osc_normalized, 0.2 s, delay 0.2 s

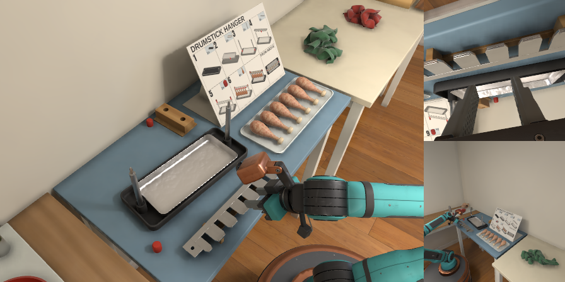R 333 115 96, 71 6 -70, -8 100 0, 41. Camera 55 539 838, 49 -47 -73, -69 -72 0

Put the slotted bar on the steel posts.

[0.000, 0.000, 0.000, 0.000, 0.000, 0.000, 0.25]
